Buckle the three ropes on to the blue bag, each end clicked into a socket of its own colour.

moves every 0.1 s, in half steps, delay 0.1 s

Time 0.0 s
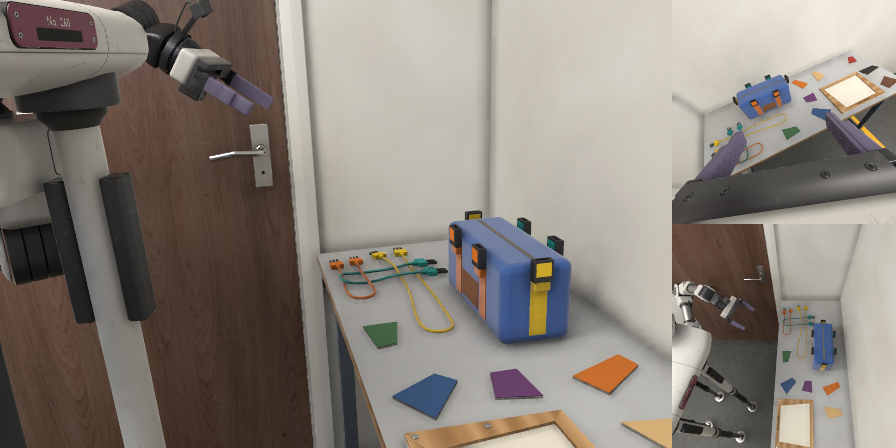C516 R472516476582557489488499401110e353529514

hold
B500499497
B499498489
B497495478
B495492466
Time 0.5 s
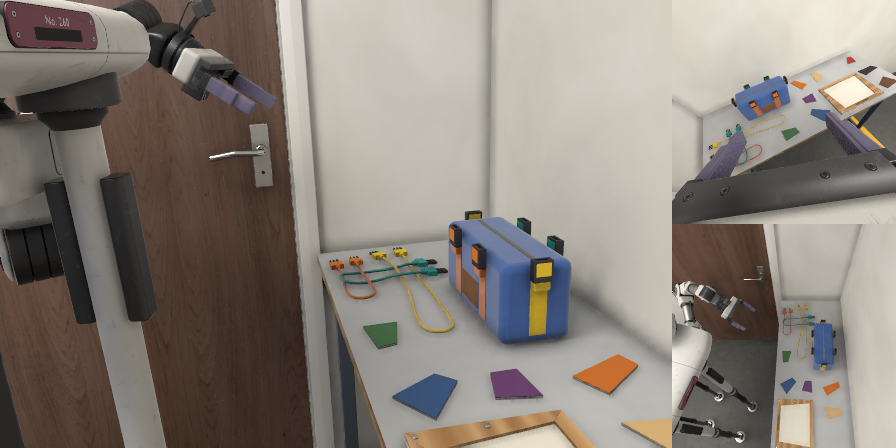C516 R474516475582557488486499401110e354529514

B493490455
B492488445
B491486436
B490484429
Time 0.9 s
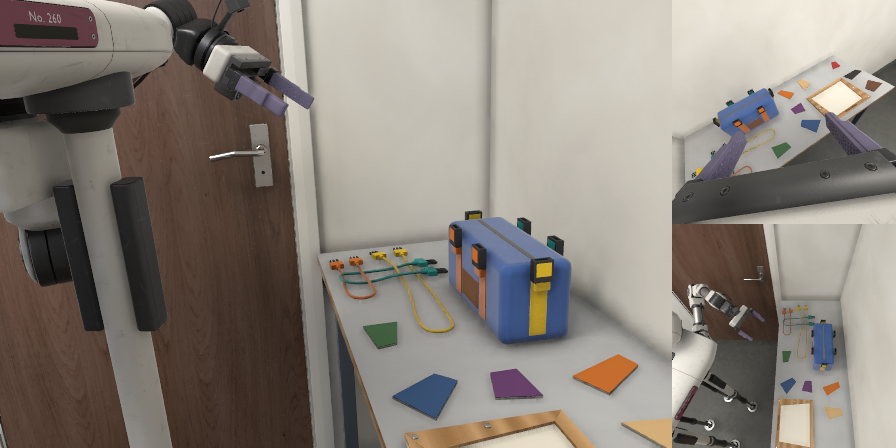C516 R490516460579557477473499404110e374529515

B489484424
B488483421
B488483419
B488482418
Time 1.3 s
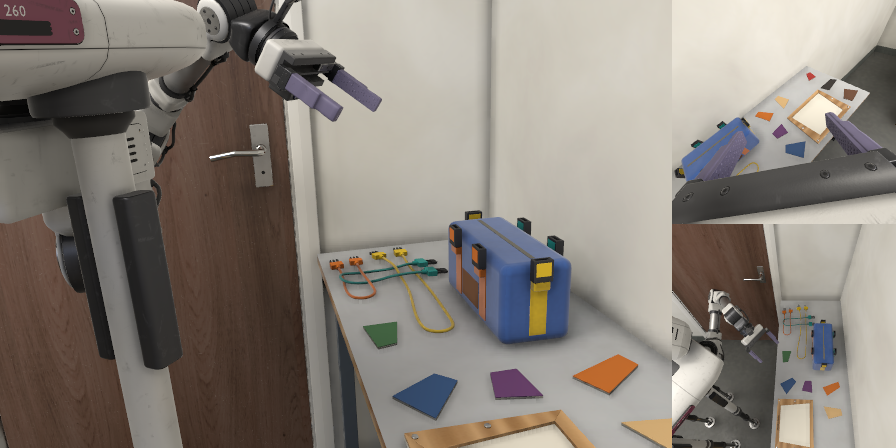C516 R512516432572557461453499412110e409529511

B489483419
B489483422
B489484427
B490486434
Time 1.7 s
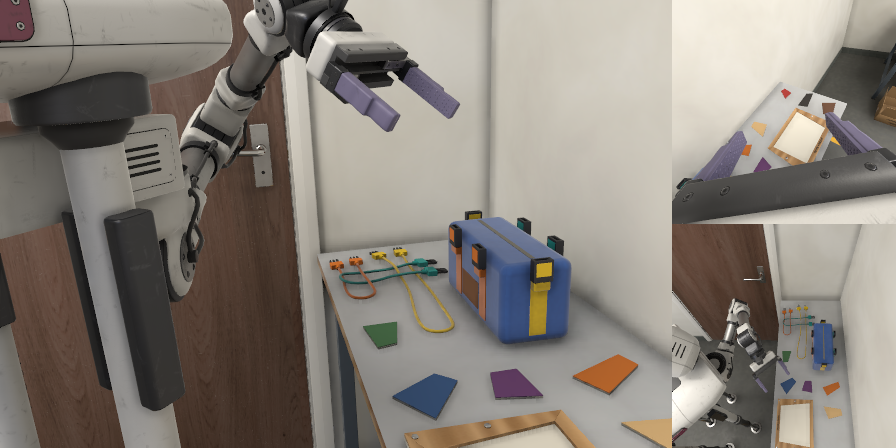C516 R527516398562557445435499424110e446529498

B492488442
B494490452
B495491462
B496494473
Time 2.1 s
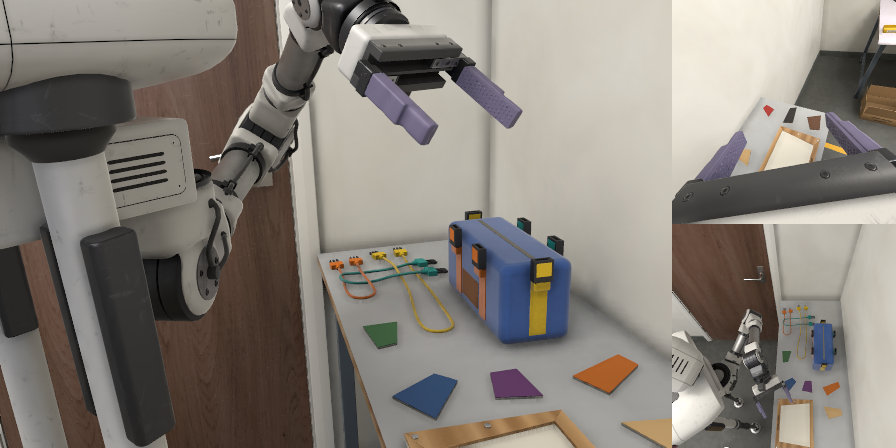C516 R533516373552557437424499436110e470529484

B498496484
hold
hold
hold
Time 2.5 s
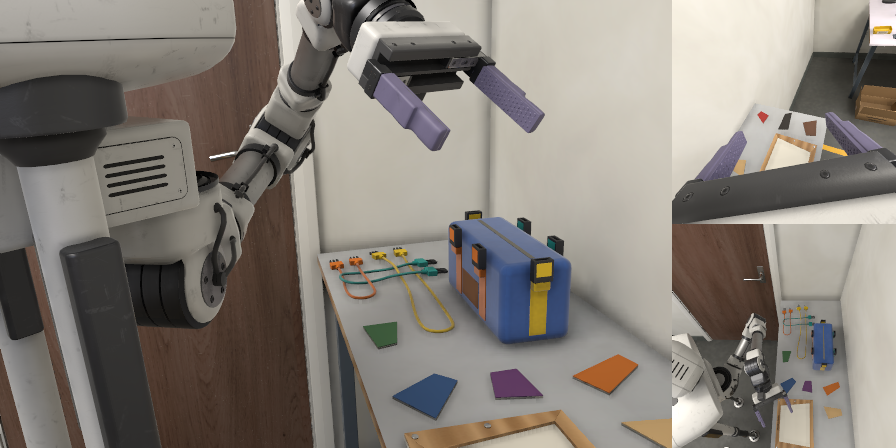C516 R534516367550557434421499439110e477529478

hold
hold
R502506514499496504500
R502512532495490511500
R504522560492482517500
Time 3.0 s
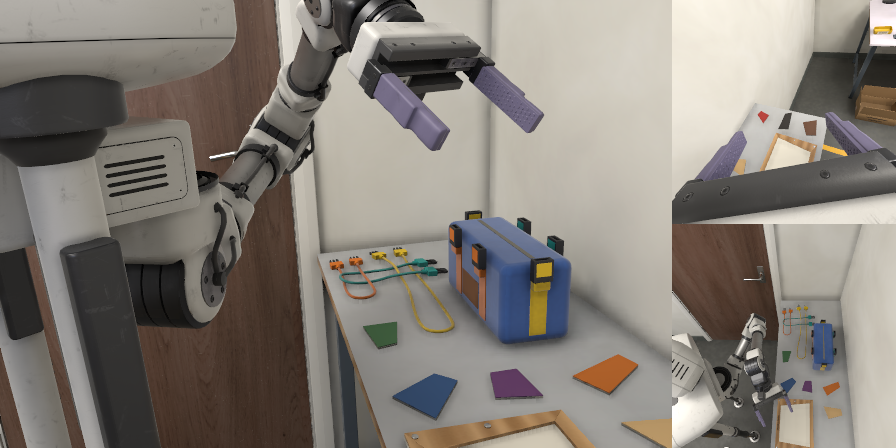C516 R534516368550557435422498438110e477530479

R507530582489476526460
R510540602484466534460
R511544614481458539460
R510546618480452543500
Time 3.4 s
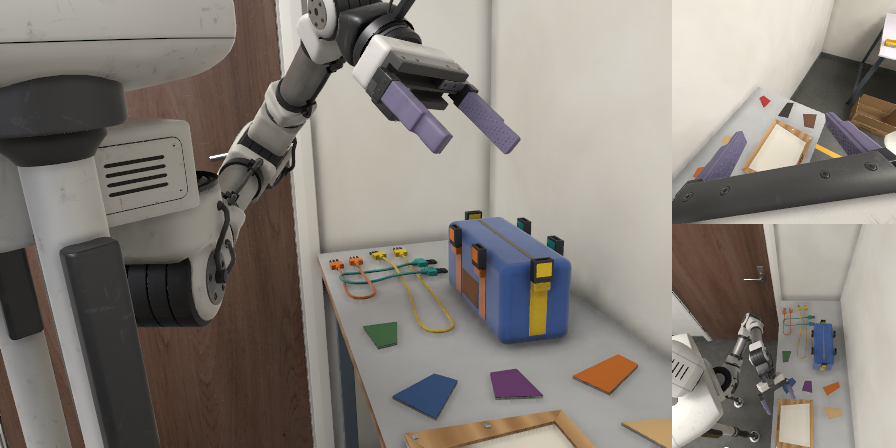C516 R535521380550560437431484429110e466538483

R510546618478448543460
R509546616478444545460
R511546616476442544473
R511544612476440544500
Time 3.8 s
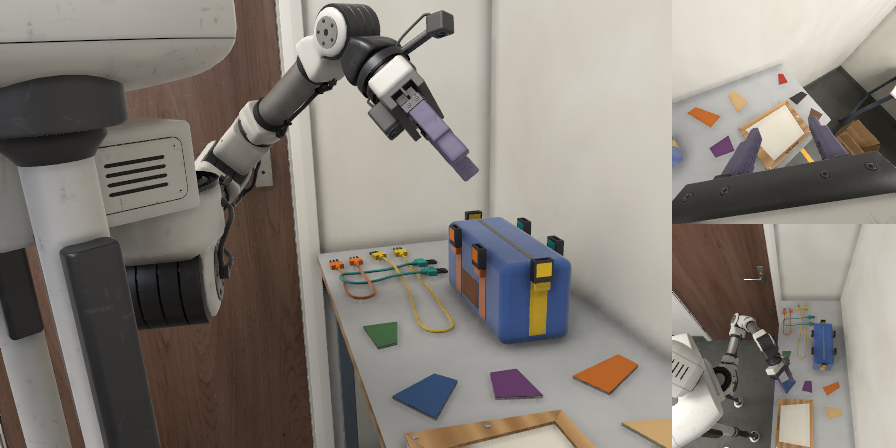C516 R537532407552566446474452416058e447544485

R511546612473438542500
R509544610473436542500
R511544610473432540500e448482487
R510544608475430538500
